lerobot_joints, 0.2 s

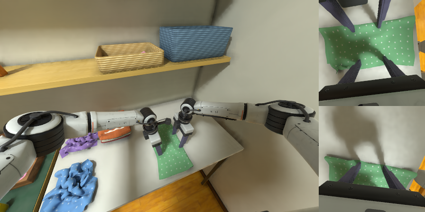R joints 73 41 -94 86 -98 70 129, 490 -202 805, -1 10 -100, -99 -13 0, 84. L joints 82 0 -110 69 -89 60 -13, 470 -73 806, 2 -16 -99, -99 -12 0, 84. Torso joints 400. Base. Head -12 40. Camera 152 -17 1379, 75 -16 -64, -21 -98 0
{"right_j1.pos": 72.8, "right_j2.pos": 40.6, "right_j3.pos": -94.5, "right_j4.pos": 86.3, "right_j5.pos": -97.8, "right_j6.pos": 70.0, "right_j7.pos": 129.2, "right_grip.pos": 65, "left_j1.pos": 81.5, "left_j2.pos": 0.2, "left_j3.pos": -110.0, "left_j4.pos": 69.2, "left_j5.pos": -88.5, "left_j6.pos": 59.6, "left_j7.pos": -13.4, "left_grip.pos": 66, "t1.pos": 399.7, "forward.pos": 0.0, "left.pos": 0.0, "turn_left.pos": 0.0, "pan.pos": -11.9, "tilt.pos": 40.1}

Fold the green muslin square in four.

{"right_j1.pos": 72.4, "right_j2.pos": 40.8, "right_j3.pos": -94.4, "right_j4.pos": 86.1, "right_j5.pos": -97.8, "right_j6.pos": 69.3, "right_j7.pos": 128.8, "right_grip.pos": 58, "left_j1.pos": 81.3, "left_j2.pos": 0.1, "left_j3.pos": -110.1, "left_j4.pos": 68.9, "left_j5.pos": -88.6, "left_j6.pos": 59.5, "left_j7.pos": -13.5, "left_grip.pos": 58, "t1.pos": 399.0, "forward.pos": 0.1, "left.pos": 0.0, "turn_left.pos": 0.0, "pan.pos": -11.9, "tilt.pos": 40.1}
